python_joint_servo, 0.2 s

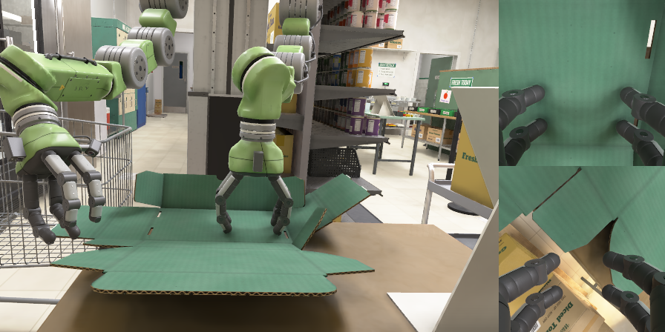R joints 15 30 26 35 59 -85 -51, 728 -233 54, 46 43 -78, 42 67 62, 40, tips 18 -28 147, 18 28 147, -18 28 147, -18 -28 147. L joints -17 33 25 35 37 -113 -37, 618 32 18, 1 0 -100, 2 100 0, 71, tips 19 44 146, 18 -43 147, -18 -43 146, -18 44 147. Torso joints 684. Base. Camera 1224 -35 253, -97 9 -21, 8 100 5
right.servo_j([0.262, 0.532, 0.448, 0.607, 1.028, -1.479, -0.889])
right.gripper.move(0.040)
right.move_thumb(0.018, -0.028, 0.147)
right.move_index(0.018, 0.028, 0.147)
right.move_middle(-0.018, 0.028, 0.147)
right.move_ring(-0.018, -0.028, 0.147)
left.servo_j([-0.296, 0.573, 0.439, 0.610, 0.651, -1.974, -0.650])
left.gripper.move(0.071)
left.move_thumb(0.019, 0.044, 0.146)
left.move_index(0.018, -0.043, 0.147)
left.move_middle(-0.018, -0.043, 0.146)
left.move_ring(-0.018, 0.044, 0.147)
torso.move(0.684)
base.move(0.000, 0.000, 0.000)

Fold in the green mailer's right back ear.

right.servo_j([0.234, 0.612, 0.353, 0.548, 0.990, -1.372, -0.945])
right.move_index(0.018, 0.028, 0.146)
right.move_middle(-0.018, 0.028, 0.146)
right.move_ring(-0.018, -0.028, 0.146)
left.servo_j([-0.295, 0.580, 0.418, 0.603, 0.639, -1.953, -0.660])
left.gripper.move(0.075)
left.move_index(0.018, -0.048, 0.147)
left.move_ring(-0.018, 0.049, 0.147)
